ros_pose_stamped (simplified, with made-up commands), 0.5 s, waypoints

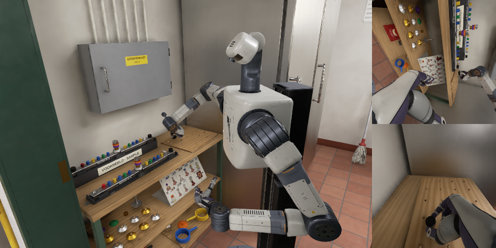R 350 -658 42, 30 -47 -83, -85 -53 0, 12, tips 15 28 125, 15 65 125, 7 44 65, -10 42 58, -22 41 53. L 216 -46 53, -29 -92 26, -64 38 66, 96, tips 15 12 123, 21 -106 124, 4 -106 125, -13 -107 122, -28 -104 102. Base. Camera 330 808 662, -4 -94 -34, -100 6 -4
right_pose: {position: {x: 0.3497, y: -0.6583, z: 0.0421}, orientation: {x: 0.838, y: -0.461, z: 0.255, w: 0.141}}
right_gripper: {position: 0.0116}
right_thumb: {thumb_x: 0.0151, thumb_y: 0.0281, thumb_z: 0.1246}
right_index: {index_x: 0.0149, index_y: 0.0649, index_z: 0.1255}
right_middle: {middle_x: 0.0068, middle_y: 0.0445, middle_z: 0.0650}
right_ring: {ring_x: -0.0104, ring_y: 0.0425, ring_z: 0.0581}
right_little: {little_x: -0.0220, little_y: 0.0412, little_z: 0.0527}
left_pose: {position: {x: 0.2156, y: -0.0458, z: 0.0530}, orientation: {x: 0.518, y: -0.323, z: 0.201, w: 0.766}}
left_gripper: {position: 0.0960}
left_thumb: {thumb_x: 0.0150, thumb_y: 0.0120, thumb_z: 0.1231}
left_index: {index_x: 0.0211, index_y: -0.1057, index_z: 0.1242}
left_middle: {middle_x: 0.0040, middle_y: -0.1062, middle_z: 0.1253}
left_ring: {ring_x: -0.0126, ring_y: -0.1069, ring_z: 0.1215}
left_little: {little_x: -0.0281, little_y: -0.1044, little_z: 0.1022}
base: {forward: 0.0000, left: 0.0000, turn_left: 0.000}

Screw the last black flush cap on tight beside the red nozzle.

right_pose: {position: {x: 0.3495, y: -0.6584, z: 0.0302}, orientation: {x: 0.838, y: -0.462, z: 0.254, w: 0.140}}
right_gripper: {position: 0.0000}
right_thumb: {thumb_x: 0.0155, thumb_y: 0.0353, thumb_z: 0.1228}
right_index: {index_x: 0.0160, index_y: 0.0577, index_z: 0.1236}
right_middle: {middle_x: 0.0067, middle_y: 0.0445, middle_z: 0.0652}
right_ring: {ring_x: -0.0104, ring_y: 0.0426, ring_z: 0.0581}
right_little: {little_x: -0.0217, little_y: 0.0412, little_z: 0.0528}
left_pose: {position: {x: 0.2154, y: -0.0457, z: 0.0532}, orientation: {x: 0.518, y: -0.323, z: 0.201, w: 0.766}}
